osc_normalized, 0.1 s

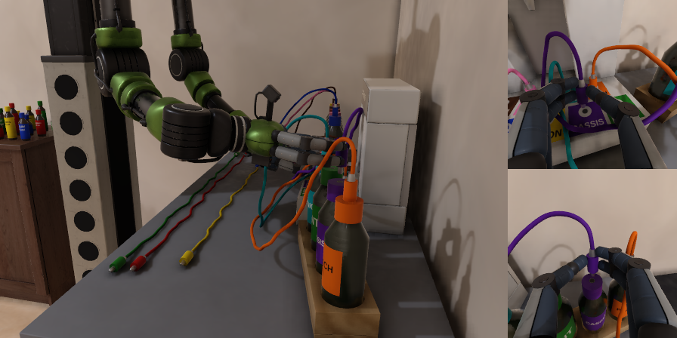R 531 -465 247, 97 -24 -10, -23 -97 8, 11, tips 0 -15 145, 12 13 147, -12 14 147. L 512 -122 117, 93 -33 -16, -35 -93 -13, 10, tips 0 -1 144, 12 -28 146, -12 -29 147. Base. Camera 483 -1061 396, -13 95 -29, 99 13 0

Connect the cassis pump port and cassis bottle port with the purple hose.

[0.001, 0.000, -0.009, 0.001, -0.005, 0.000, 1.00, 0.000, 0.005, -0.006, 0.000, 0.000, 0.000, 0.000, 0.000, 0.000, -0.007, -0.004, -0.014, -0.015, -0.029, -0.006, 1.00, 0.000, 0.000, 0.000, 0.000, 0.000, 0.000, 0.000, 0.000, 0.000, 0.000, 0.000, 0.000]
